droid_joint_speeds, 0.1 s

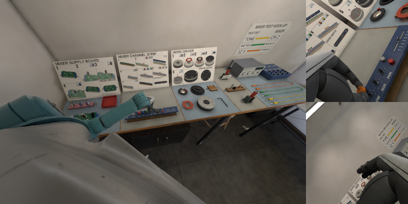R joints 9 44 20 106 121 -59 37, 438 -300 448, 0 100 10, 100 0 2, 96, tips 15 -12 123, 21 106 124, 4 106 125. L joints 4 31 -17 117 4 -80 48, 421 291 80, 0 -1 -100, -94 -35 1, 2, tips 15 -35 124, 16 -59 125, 7 -45 63. Torso joints 428. Base. Head 35 50. Camera 96 44 641, 53 37 -77, 57 -82 0

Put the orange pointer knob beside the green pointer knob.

[0.00, 0.00, 0.01, 0.00, 0.00, 0.00, 0.00, 0.00, 0.000, 0.000, 0.000, 0.000, 0.000, 0.000, 0.000, 0.000, 0.000, -0.10, -0.14, -0.04, 0.03, -0.43, 0.01, 0.26, 1.00, 0.000, 0.000, 0.000, 0.000, 0.000, 0.000, 0.000, 0.000, 0.000, 0.000, 0.000, 0.000, 0.00, 0.00, 0.00]
